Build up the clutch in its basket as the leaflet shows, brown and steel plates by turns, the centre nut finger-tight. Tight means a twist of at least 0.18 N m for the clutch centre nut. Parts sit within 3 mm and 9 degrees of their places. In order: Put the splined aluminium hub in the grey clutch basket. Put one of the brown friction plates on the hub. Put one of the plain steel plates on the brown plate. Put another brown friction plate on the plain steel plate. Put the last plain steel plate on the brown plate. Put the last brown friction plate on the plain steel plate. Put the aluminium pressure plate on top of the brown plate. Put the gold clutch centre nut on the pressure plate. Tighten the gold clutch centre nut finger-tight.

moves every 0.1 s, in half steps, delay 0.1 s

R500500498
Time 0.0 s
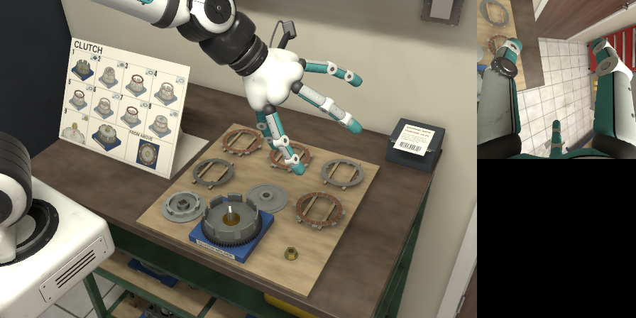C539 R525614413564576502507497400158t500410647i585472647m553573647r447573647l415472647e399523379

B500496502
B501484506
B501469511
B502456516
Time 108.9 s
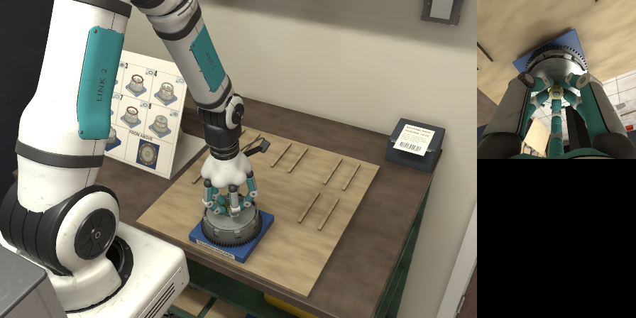C539 R484688442500600500466500406026t500478646i521494646m512516646r488517645l480493645e460536400

R500498498500412500500t500499500i501500500m501502500r499501500l499500500
R501498496500402500500i501499501m501502501r499501501l498500501
R501498496500398502500m501502501
R500498498500396502500t500499501r499501501l498500501
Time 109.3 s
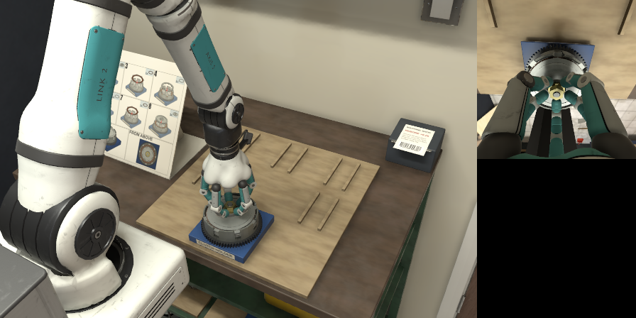C539 R484688442500600500524500403030t500477646i522493646m513518646r487518646l479493645e460536400

R500500498500396500500
R500500498502398500500
R500498498502398500500
R501498496500396500500
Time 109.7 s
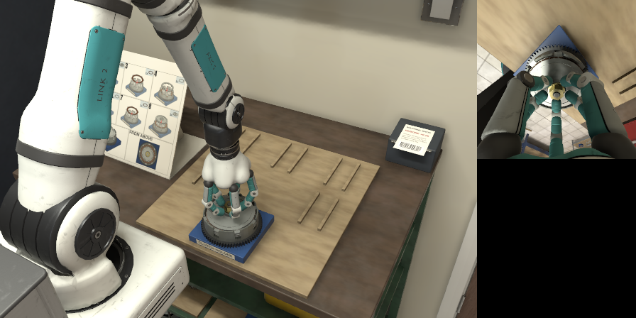C539 R484688442500600500586500448032t500476647i523493647m514519646r486519647l477493646e460536400

R501498496500396500500
R500498498500396500500
R500498498500396500500
R500498498500398500500
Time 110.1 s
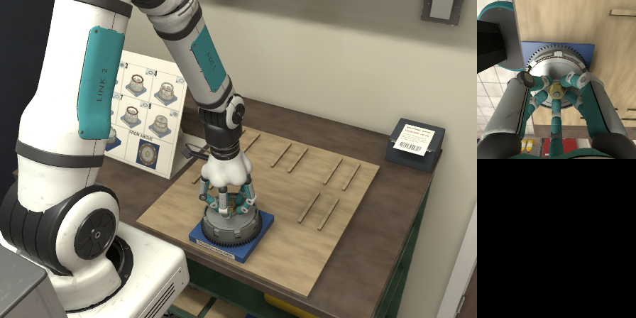C539 R484688442500600500597500524032t500476647i523493647m514519646r486519647l477493646e460536400

R500500498500398500500
R500500498500396500500
R500498498500396500500
R501498496500398500500
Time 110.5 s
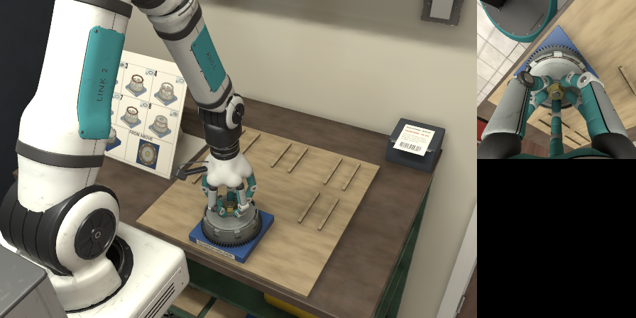C539 R484688442500600500560500580032t500476647i523493647m514519646r486519647l477493646e460536400

R501498496500398500500
R500498498500396500500
R500498498500396500500
R500498498500396500500
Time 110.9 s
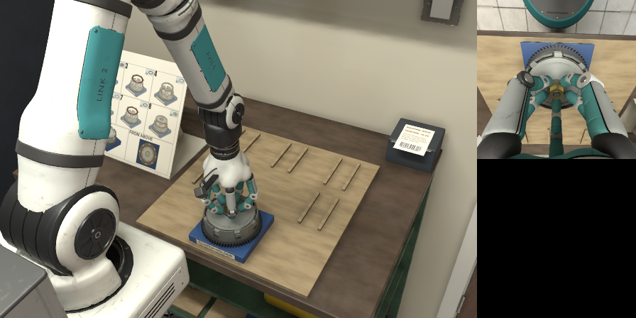C539 R485688442500600500477500597032t500476647i523493647m514519646r486519647l477493646e460536400

R501498496500396500500
R501500496500398500500
R500500498500398500500
R500498498500396500500
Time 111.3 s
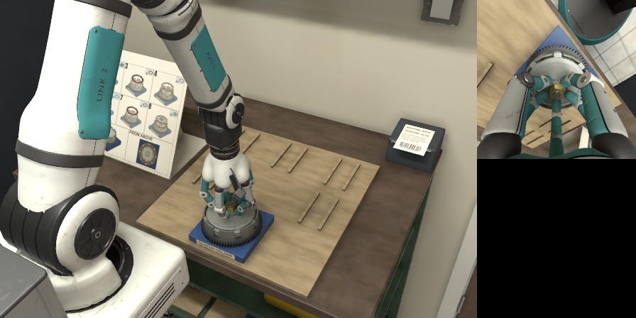C539 R485688442500600500415500553032t500476647i523493647m514519646r486519647l477493646e460536400

R500498498500396500500
R501498496500396500500
R501498496502398500500
R500498498502398500500t500501500i499500500r501499500
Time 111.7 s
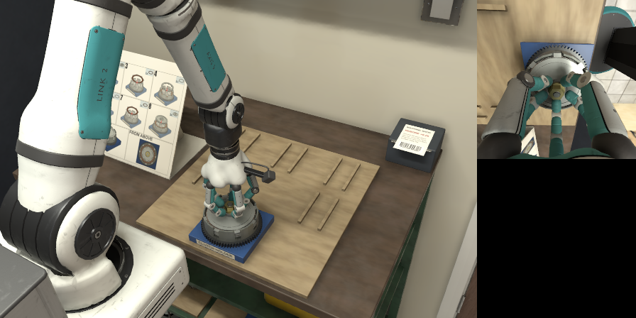C539 R485688442500600500403500477032t500476647i523493647m514519646r486519647l477493646e460536400

R500498498500418500500t500505500i496501500m498497500r503497500l503501500
R500498498500448500500t500506500i495502500m498496500r503496500l504501500
R500500498500474500500t500506500i495502500m497496500r503496500l504501500
Ri495502500m497496500l504501500
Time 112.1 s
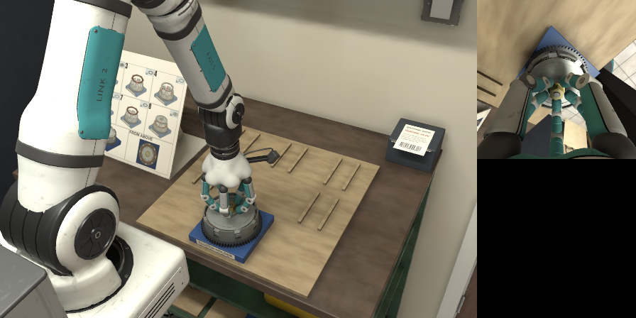C539 R485688442500600500432500427026t500480647i520493647m513517647r488517647l479493646e460536400

Rt500500499i499500499m500500499r500500499l505502500
R499500496t500507496i490503495m495492495r506492495l508503496
hold
R499500496500528500500i492502496m496494497l506502496
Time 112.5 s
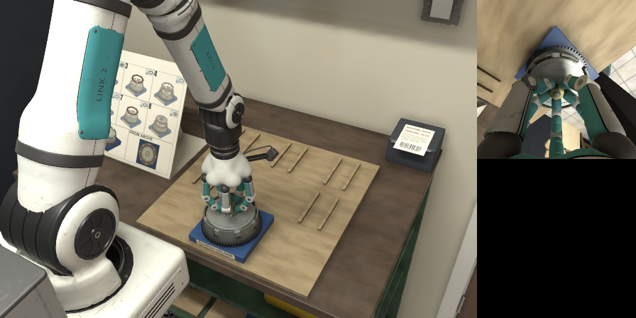C539 R485688442500600500435500424021t500482646i517495646m510515645r489515646l482494647e460536400

R501502496500564500500l506502496
R501502496500588500500t500507498i494503497m496495498r505492496l508502496
R498502498502600500500t500507497i493504496m495495497r505490495l509503495
R498502498502604500500t500508496i492505495m494494496r506489494l510503494
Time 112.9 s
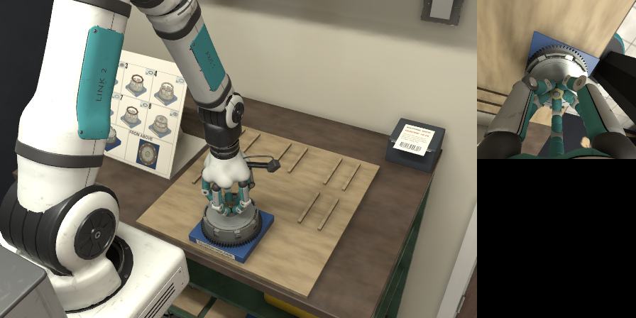C539 R485687442500600500411500455019t500483646i515494646m510514645r490515646l482494646e460536400

R500502498500606500500t500509495i490505494m493493495r506488493l511504494
R500502498500606500500t500510495i489506494m493492495r506487493l512504493
R500502498500606500500t500510494i488506493m492491494r507486492l513504492
R500502498502606500500t500511494i487507492m491490493r507485491l514505492
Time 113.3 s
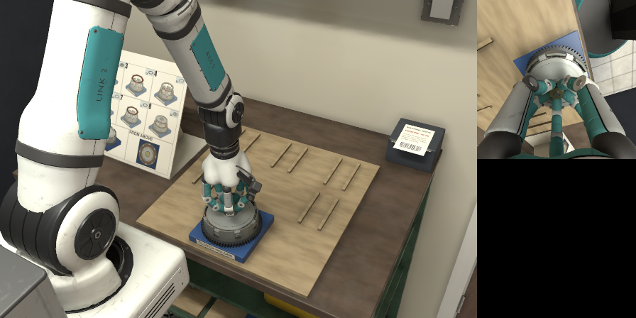C539 R485687442500600499405501530018t500483646i515494646m510514645r490515646l483494646e460536400

R500502498502606500500t500512493i485506490m491488491r510486490l515505491
R500502498500608500500t500513493i483506490m490487491l516506491
R500502498500608500500i482507489m489486490r511484489l517506490
R500502498500606498500t500514492i481507488m488485489r511483488l517507489
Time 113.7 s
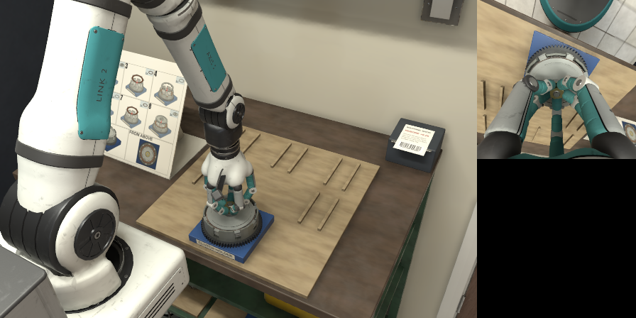C539 R484687442500600500463500593018t500484646i515494646m511513645r491514646l484494645e460536400

R500502498500606500500t500515491i480508487m487485488r512482487l518507488
R500502498500606500500t500516491i479509486m486484487r512481486l519507487
R500502498498606500500t500516490i479510485m485484486r512480485l520507486
R500502498498606500500t500517490i478511484m484483485r512478484l521506486
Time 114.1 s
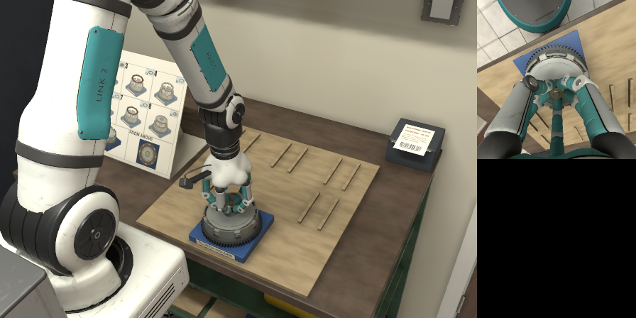C539 R484687442500600500530500595017t500484646i515493646m511512645r492515646l484495645e460536400

R500502498500606500500t500518489i477512483m483482484r513477483l522506485
R500502498500608500500i476512482m482482483r513476482l523506484
R500502498500608500500t500519488i476513481m481481482r513475481l524506483
R500502498498606500500t500520487i475514480m480481481r513474480l525506482
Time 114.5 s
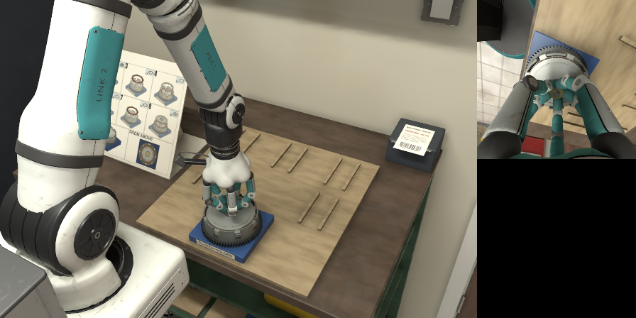C539 R484688442500600500593500538017t500484646i514492646m512512645r492515646l484495645e460536400

R500502498498606500500i474515479m479480480r514473479l526506482
R500502498500586500500t500521486i473516478m478480479r514472478l527506481
R501502496500556500500
R501502496500530500500i473513478m480479479r515473478l527507480
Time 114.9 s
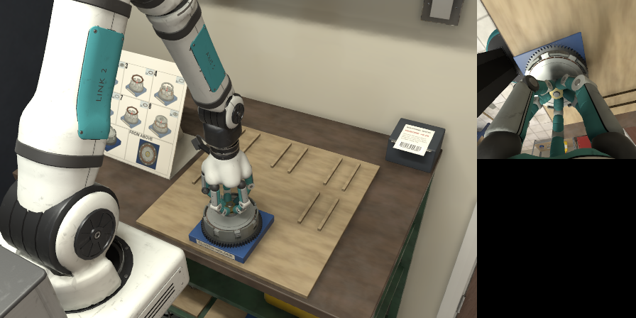C539 R484688442500600500596500473018t500485645i514491646m513511645r494516645l483496645e460536400

hold
R500502498500506502500
hold
hold
